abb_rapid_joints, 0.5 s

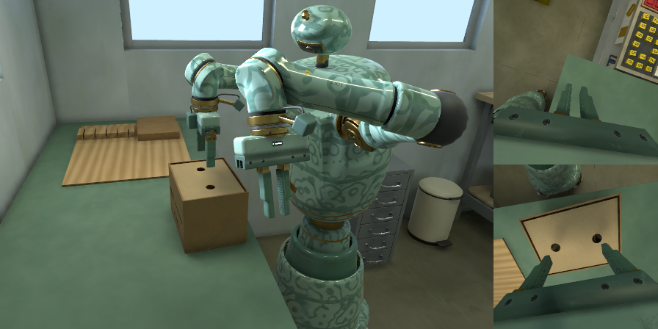R joints 109 -5 -78 74 -132 129 36, 469 86 221, 0 0 -100, 2 100 0, 94. L joints 156 65 -130 97 146 -138 164, 457 487 294, -1 35 -94, 100 0 -1, 16. Torso joints 260. Base. Camera 697 951 617, -33 -84 -43, -94 35 4
T_ROB_R: MoveAbsJ [108.6,-5.0,-78.3,74.2,-131.7,128.6,35.6], vmax, fine, tool0;
T_ROB_R: g_MoveTo 94.3;
T_ROB_L: MoveAbsJ [155.9,64.5,-129.9,96.7,145.7,-138.0,163.9], vmax, fine, tool0;
T_ROB_L: g_MoveTo 16.1;
Set_torso [259.6];
Set_base [0.0,0.0,0.0];

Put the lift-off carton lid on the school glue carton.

T_ROB_R: MoveAbsJ [111.6,-5.5,-78.0,72.2,-130.2,130.1,33.7], vmax, fine, tool0;
